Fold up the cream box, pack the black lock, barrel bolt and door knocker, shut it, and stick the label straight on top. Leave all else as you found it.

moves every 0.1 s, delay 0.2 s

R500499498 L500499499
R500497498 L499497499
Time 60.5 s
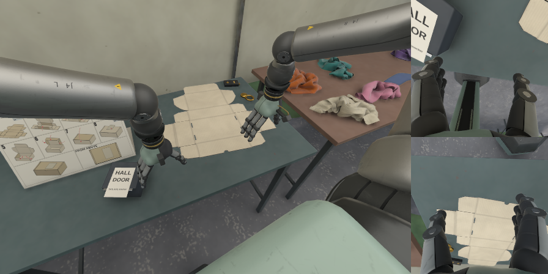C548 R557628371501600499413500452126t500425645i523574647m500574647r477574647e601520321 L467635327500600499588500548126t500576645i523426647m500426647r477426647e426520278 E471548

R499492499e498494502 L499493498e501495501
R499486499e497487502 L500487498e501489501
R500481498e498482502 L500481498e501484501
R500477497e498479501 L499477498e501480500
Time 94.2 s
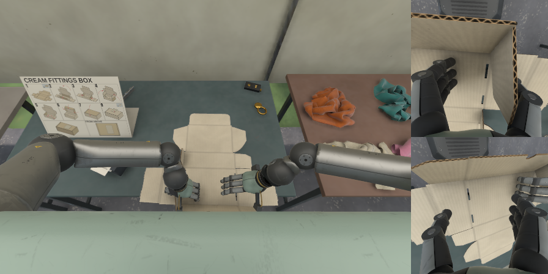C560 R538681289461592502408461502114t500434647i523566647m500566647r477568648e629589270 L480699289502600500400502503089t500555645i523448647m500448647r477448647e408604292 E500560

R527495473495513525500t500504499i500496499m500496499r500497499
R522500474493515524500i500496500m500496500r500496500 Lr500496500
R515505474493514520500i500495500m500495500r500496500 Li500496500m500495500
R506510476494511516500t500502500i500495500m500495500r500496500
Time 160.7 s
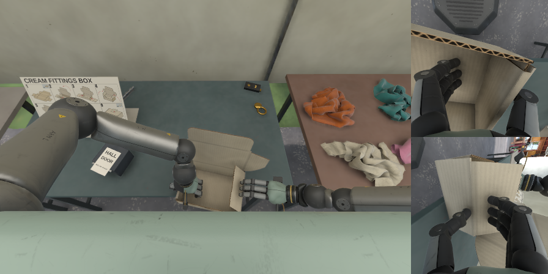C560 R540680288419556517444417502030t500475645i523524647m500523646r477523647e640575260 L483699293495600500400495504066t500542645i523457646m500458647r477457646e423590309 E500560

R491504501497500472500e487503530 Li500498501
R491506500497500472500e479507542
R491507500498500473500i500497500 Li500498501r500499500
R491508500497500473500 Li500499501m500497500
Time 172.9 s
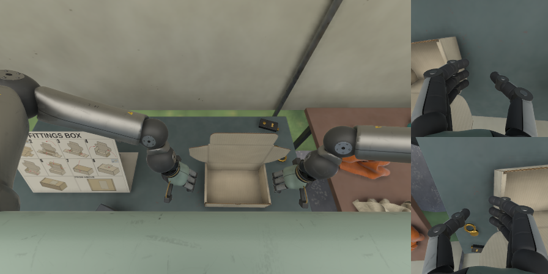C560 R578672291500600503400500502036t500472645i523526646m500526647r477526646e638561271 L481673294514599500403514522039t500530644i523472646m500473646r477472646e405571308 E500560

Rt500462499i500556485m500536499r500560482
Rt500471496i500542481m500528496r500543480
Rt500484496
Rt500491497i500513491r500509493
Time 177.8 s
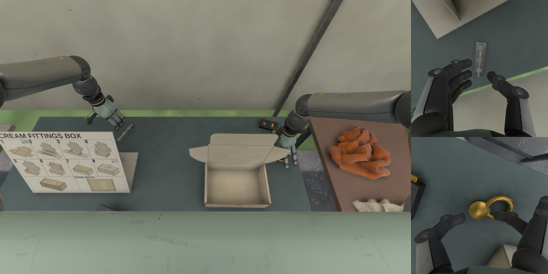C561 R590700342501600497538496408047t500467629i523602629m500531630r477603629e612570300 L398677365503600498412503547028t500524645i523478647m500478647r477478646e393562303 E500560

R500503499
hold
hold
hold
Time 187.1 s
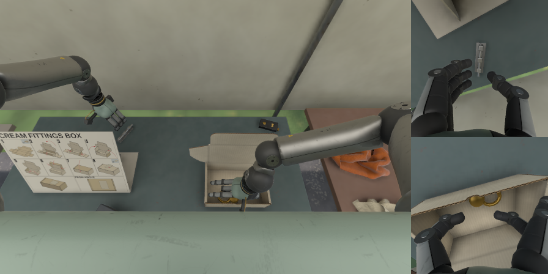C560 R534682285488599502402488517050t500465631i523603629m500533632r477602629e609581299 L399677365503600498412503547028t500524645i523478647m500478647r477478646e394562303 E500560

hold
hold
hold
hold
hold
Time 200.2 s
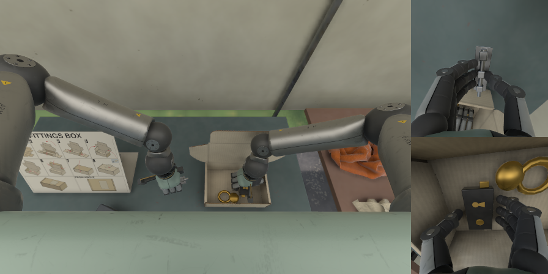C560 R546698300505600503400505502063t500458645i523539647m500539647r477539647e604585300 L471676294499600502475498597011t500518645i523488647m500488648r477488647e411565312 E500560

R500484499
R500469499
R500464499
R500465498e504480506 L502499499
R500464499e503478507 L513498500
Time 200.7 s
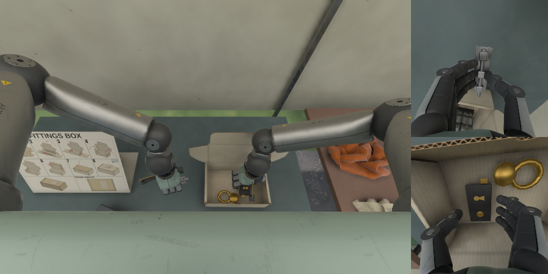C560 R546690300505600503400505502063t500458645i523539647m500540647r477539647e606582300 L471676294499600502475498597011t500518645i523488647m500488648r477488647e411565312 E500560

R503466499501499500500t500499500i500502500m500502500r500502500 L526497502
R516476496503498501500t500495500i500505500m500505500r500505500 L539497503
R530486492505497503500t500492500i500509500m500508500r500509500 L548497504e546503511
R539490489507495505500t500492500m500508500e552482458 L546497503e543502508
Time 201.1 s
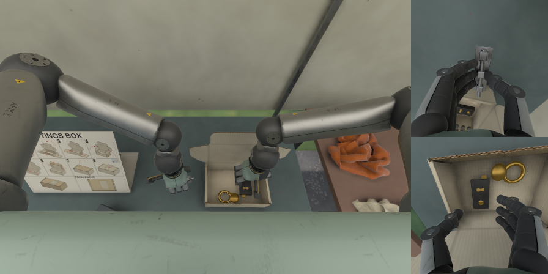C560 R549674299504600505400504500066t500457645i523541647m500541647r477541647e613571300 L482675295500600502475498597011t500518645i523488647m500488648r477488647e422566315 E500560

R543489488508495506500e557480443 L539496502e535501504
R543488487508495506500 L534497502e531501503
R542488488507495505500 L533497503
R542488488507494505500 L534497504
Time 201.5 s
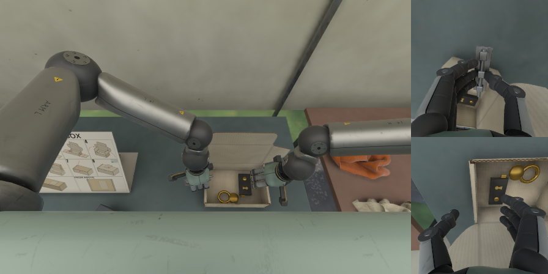C560 R563670295496599514400497494080t500451645i523548647m500548647r477548647e629565284 L497674296499600501475498597011t500518645i523488647m500488648r477488647e435567318 E500560

R543488488508494506500 L534499504
R545488488508494507500 L534499504500500499500
R547487488508494507500 L532502503
R546486492507494507500 L521514504
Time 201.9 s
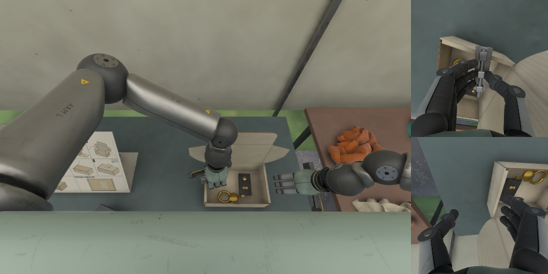C560 R584665290484595525402488484081t500450645i523548647m500549647r477548647e647554234 L514674299499600501475499597011t500518645i523488647m500488648r477488647e452569318 E500560

R542485497506494507500 L510526505
R531484507506495506500 L502534504
R519484516505496505500 L499536502
R506485527504496505500 L497535500
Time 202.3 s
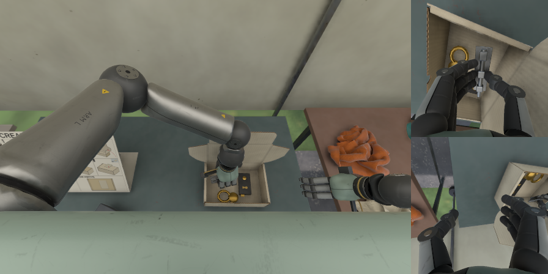C560 R600659289473591532405480476081t500450645i523548647m500549647r477548647e645547214 L521682302499600501475498597011t500518645i523488647m500488648r477488647e458573316 E500560

R495485535505495507500 L498531499e508516492
R485485543506494509500 L499522499
R479485548507494510500 L499512499
R476485549506494510500 L499505499t500489496i500505497m500506497r500504497
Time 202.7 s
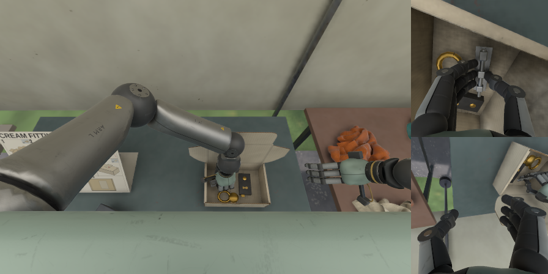C560 R602653302462585536409473467081t500450645i523548647m500549647r477548647e646548215 L521698301500600501476498597011t500518645i523488647m500488648r477488647e460582312 E500560

R476485549506493510500 Lt500498499i500497499m500497499r500497499
R475485551506493511500 Lt500504500i500492499m500492499r500492499
R475485552506493512500 Lt500504500i500492500m500492500r500492500
R475484554506493512500 Lt500504500i500492501m500491501
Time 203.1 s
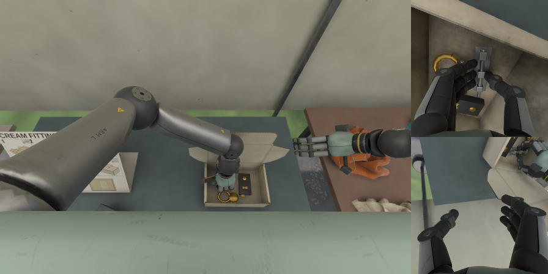C560 R592647325445574539418463455081t500450645i523548647m500549647r477548647e648552232 L521699302500600502476498597014t500518645i523487646m500487647r477487646e461584312 E500560

R475484551505493512500 Lr500497501
R478486543504494510500e490507544
R484490531503496507500e491504535 Lt500501500i500496501m500495501
R492493516502498504500 Lt500499500i500496501r500498501
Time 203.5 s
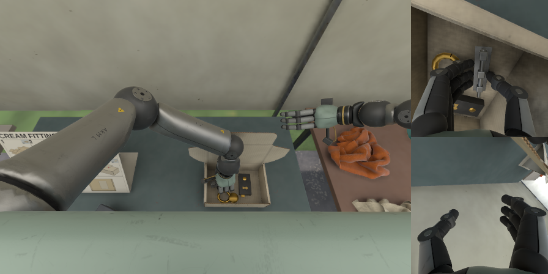C560 R581640348429560537432453444081t500450645i523548647m500549647r477548647e645556252 L521699301500600502476498597023t500522645i523481646m500481646r477481646e461584311 E500560

Lt500499500i500496501
Li500496501
R499500497
L498497498r500498501
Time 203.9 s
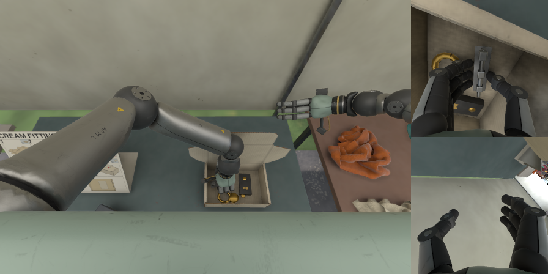C560 R578638354425555536436450441081t500450645i523548647m500549647r477548647e643557260 L521699301500600502476498597025t500522645i523480646m500479646r477481646e461583311 E500560

L498483498
L499468499i500501500m500501500
R499498499 L499462500m500503500r500501500
L499462499i500502499
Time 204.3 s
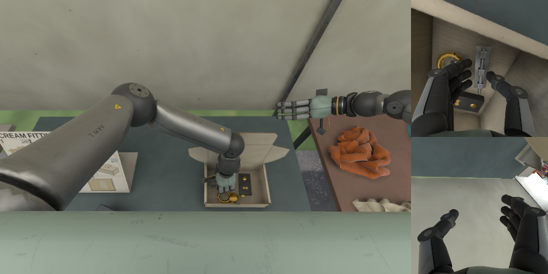C560 R578638354425555536436451441081t500450645i523548647m500549647r477548647e643557260 L521694301500600502475498597027t500522645i523477647m500477647r477479647e460582312 E500560

L499462499r500501499
L496465498t500502500i500499500m500499500r500498500
L483475496499498496500t500506500i500495500m500495500r500494500e474485507
L467484492498495492500t500509500i500491500m500491500r500491500e449489507
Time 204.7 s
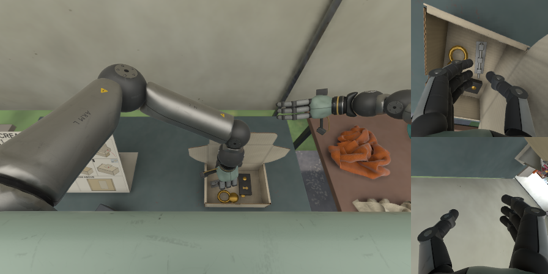C560 R578638354425555536436451441081t500450645i523548647m500549647r477548647e643557260 L520678301500600502476498597024t500522645i523479646m500480647r477480647e457573316 E500560

L451486489497493488500t500511500i500489500m500489500r500489500
L443484486496492486500t500512500i500489500m500488500r500489500e409490493
L442483486497492486500t500512500i500489500m500488500r500488500e406487482
L445483488497492487500t500513500i500488500m500488500r500488500
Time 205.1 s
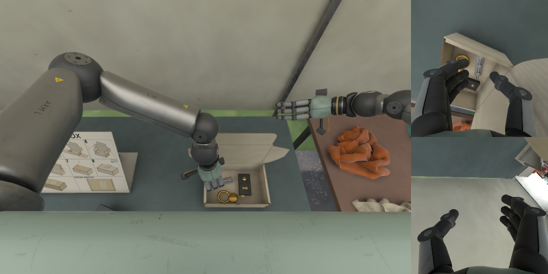C560 R578638354425555536436450441081t500450645i523548647m500549647r477548647e642557260 L505670297513599499468505595043t500531645i523470646m500470647r477470647e436568318 E500560

L453482499497493488500t500513500i500488500m500488500r500488500
L459481514498494489500t500512500i500489500m500490500r500489500
L469482527498494489500
L478484536498493488500
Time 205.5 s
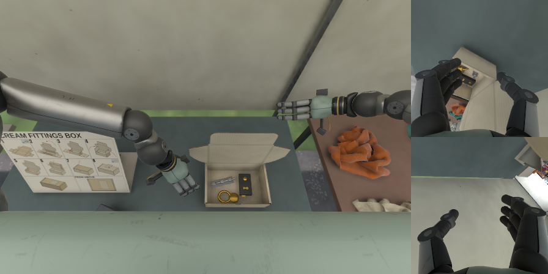C560 R579638354425555536436451441081t500450645i523548647m500549647r477548647e644557260 L484662296532595498459516590071t500545645i523456647m500456647r477456647e397563306 E500560

L485484546498492487500e476491476
L489483553499492487500e486493485
L491483555499492486500e491496490
L492484554499492485500
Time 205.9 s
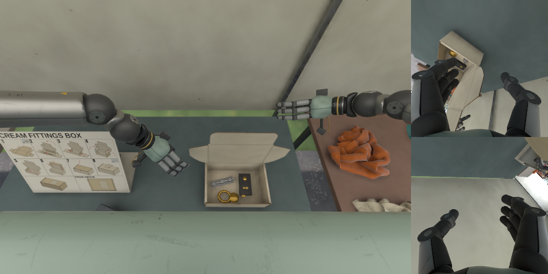C560 R579638354425555536436451441081t500450645i523548647m500549647r477548647e644557261 L476655314550587500454527585081t500550645i523451647m500452647r477451647e378558290 E500560

L492483555500491485500
L492483557500491485500
L492483558500491485500
L493482558501490484500
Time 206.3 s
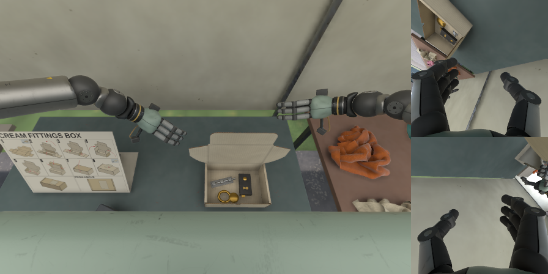C560 R578638354425555536436451441081t500450645i523548647m500549647r477548647e643557260 L473647339567574506451538578081t500551645i523451647m500452647r477451647e375558287 E500560

L494485549501492487500e509508508
L494488538501494490500e509506508
L497493520501496494500e506505506
L499498505
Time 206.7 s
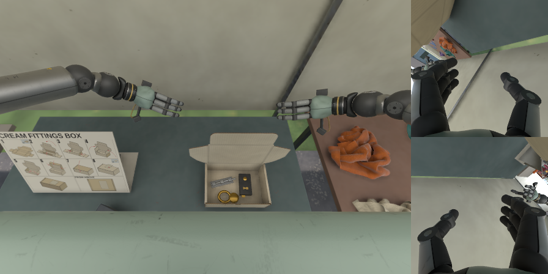C560 R579638354425555536436451442081t500450645i523548647m500549647r477548647e644557260 L470640363580559515451548572081t500551645i523451647m500452647r477451647e378562289 E500560

hold
hold
hold
hold
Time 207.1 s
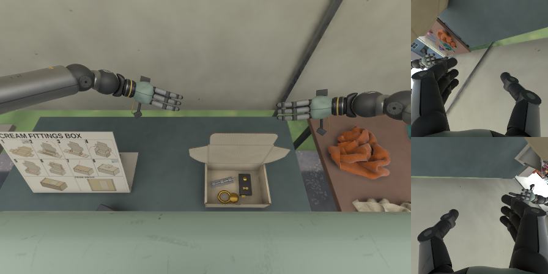C560 R578638354425555536436451441081t500450645i523548647m500549647r477548647e643557260 L470639366581556517450550571081t500551645i523451647m500452647r477451647e379563290 E500560

B497499501
B489495503
B477490506
B465485509
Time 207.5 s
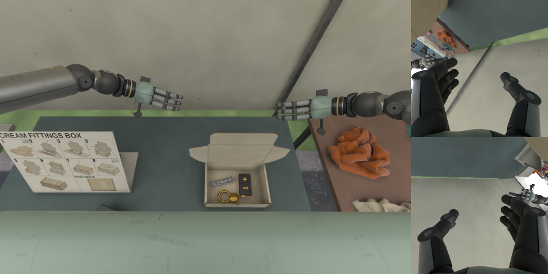C561 R579639353425556536436450442081t500450645i523548647m500549647r477548647e644557260 L470640366581556517450550571081t500551645i523451647m500452647r477451647e379563290 E500560

B456481512
B448478514
B444476515
B444475515
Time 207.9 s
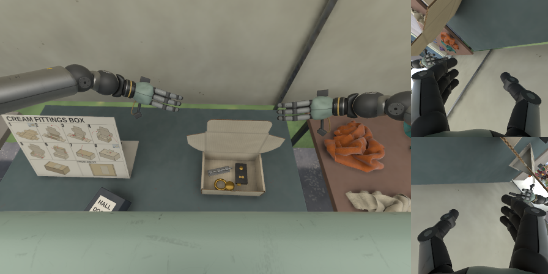C561 R579638353425555536436451441081t500450645i523548647m500549647r477548647e643556261 L470639365581556517451550571081t500551645i523451647m500452647r477451647e378563292 E500560

B447476514
B453479513
B460483511
B470488508
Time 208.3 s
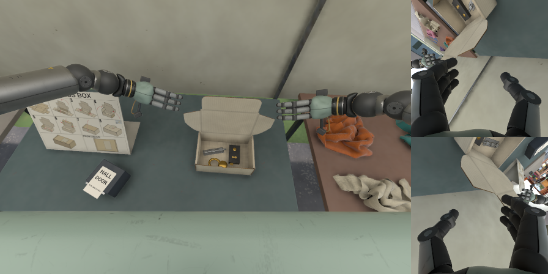C560 R578638354425555536436451441081t500450645i523548647m500549647r477548647e643557262 L470639367581556518450549571081t500551645i523451647m500452647r477451647e379563291 E500560

B482493505
hold
hold
hold
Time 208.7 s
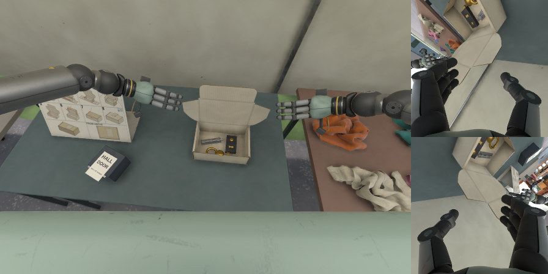C560 R578638355425555536436451441081t500450645i523548647m500549647r477548647e642557263 L470639368581556518450549571081t500551645i523451647m500452647r477451647e378563293 E500560

hold
hold
hold
hold
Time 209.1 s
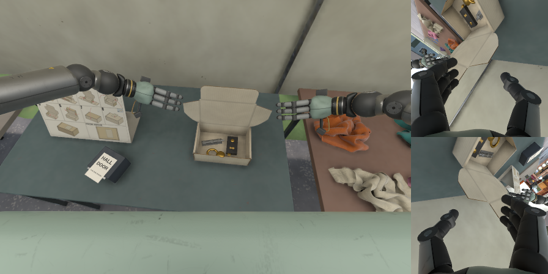C561 R579639353425556536436450442081t500450645i523548647m500549647r477548647e644557259 L470640366581556517450550571081t500551645i523451647m500452647r477451647e379563289 E500560

hold
hold
hold
R487505505 L513504502
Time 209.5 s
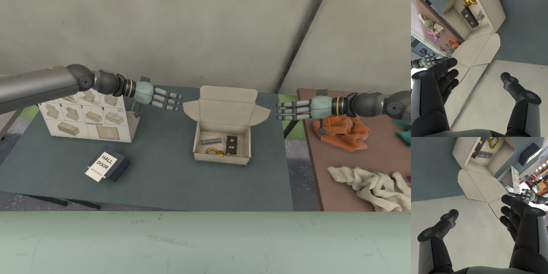C560 R578638354425555536436451441081t500450645i523548647m500549647r477548647e643557261 L470639366581556518450549571081t500551645i523451647m500452647r477451647e379563291 E500560

R475510510 L526508505
R471513513 L531511507500499500500
R472514513499500500500 L530512507498498500500
R473512508495502500500 L527511502494496501500
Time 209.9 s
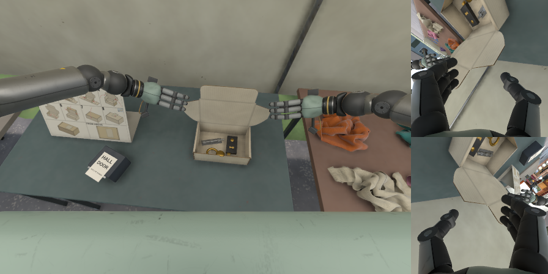C560 R572642357425555536436451441081t500450645i523548647m500549647r477548647e642558265 L477642368581556518450550571081t500551645i523451647m500452647r477451647e382565294 E500560

R475509503490505500500t500499500i500501500r500501500 L522509497490494502500m500499500
R482503500484508500500 L514503496485492503500
R490498499480509500500 L507497497481491504500
R495495498479509501500 L503494497479491504500
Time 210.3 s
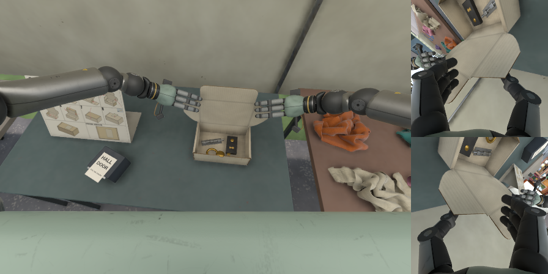C561 R561647360426559533433444451081t500450645i523549647m500549647r477549647e637562273 L489647368579560516445557561081t500551645i523451647m500451647r477451647e390569299 E500560

R495495496478508502500e492494515 L503494495478492503500
R495494494477507503500e491494516 L503494494478493501500e516493513
R494493493478506505500e491498514 L503493493478494498500r500499499
R494493493482504511500e493506509 L503493492480496492500
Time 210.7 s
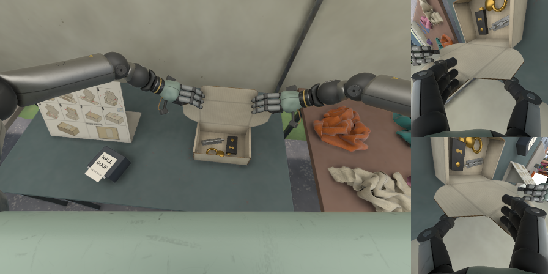C560 R559645359429567522430431480083t500448645i523549647m500549647r477549647e635560278 L490645367574567505436569533083t500552645i523451647m500451647r477451647e395567303 E500560

R494494493486503518500e495514504 L504493491483496486500
R493493494491503522500t500504501 L505494492487497481500t500497500r500498500
R493494495495502523500t500505501 L506495493490498478500t500496500
R494495497499501524500t500506501 L504496495493499476500t500495500
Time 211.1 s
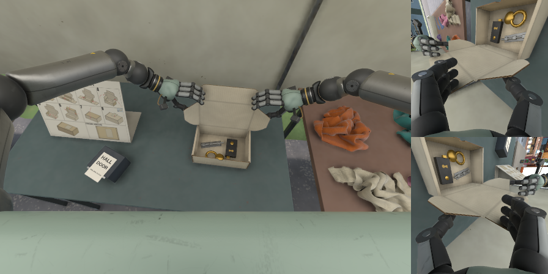C561 R556643356415553510448415505086t500445645i523549647m500549647r477549647e633564280 L492642364585552492448585506086t500555645i523451647m500451647r477451646e398571304 E500560

R495496498502500525500t500507501r500502499 L503496497497500475500t500494500
R498497499504500526500t500508501r500501500 L501497499499500475500t500493500r500501500
R500497500505500526500t500508501 L500498500499500474500t500493501
R502499500505500525500t500508500 L498499500499500474500t500493501
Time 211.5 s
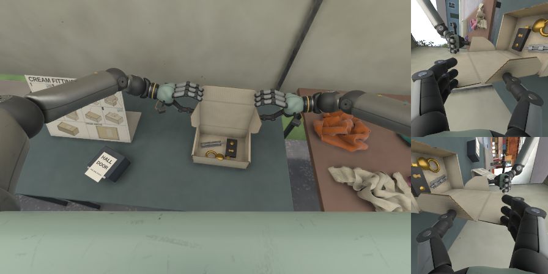C560 R555641356404525510476403506086t500446645i523549647m500549647r477550647e631573279 L493640364596524489475597499085t500554644i523451647m500451647r477450646e399581301 E500560

R503500500504501524500t500508500 L497500500499500476500
R501500499503501516500 L499500499500499484500t500494501
hold
L501497497501500497500
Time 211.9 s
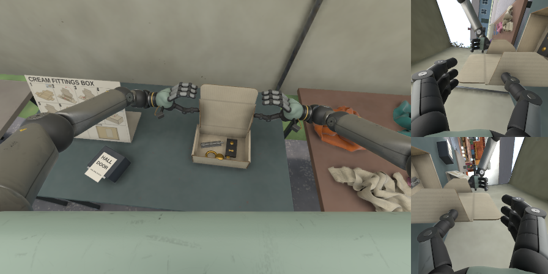C561 R557640357401491511509400502081t500450645i523549647m500549647r477550647e624591277 L492640365599492489508600496082t500551645i523451647m500451647r477450646e409594299 E500560

hold
Rt500503500
R497499500499500502500t500501500r500499500 L502499499499500499500t500499500i500499500m500499499r500499500
R497500501490501503500t500499500 L501499501490500500500
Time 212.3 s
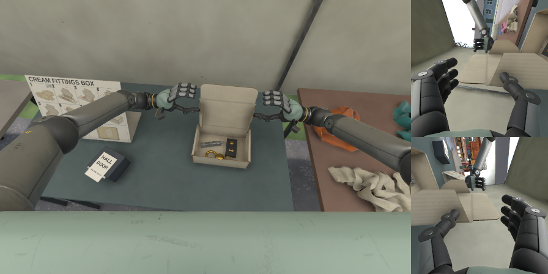C560 R557640357401489511511401501079t500452645i523549647m500549647r477550647e622593277 L491640365599489490511599496080t500549645i523451647m500451647r477450646e411596299 E500560

R497501502481501504500i500500499m500499499 L501499502481500501500t500501500i500498500m500498500
R497503502476501505500t500498501i500499500m500499500r500499500 L501500502477500501500t500502500r500499500
R497504501475501505500t500498500m500499500 L501501502476500501500t500502500m500499500
R498505501475502505500t500499500i500499500m500499500 L501502503475501502500t500504500i500499500m500499500r500499500
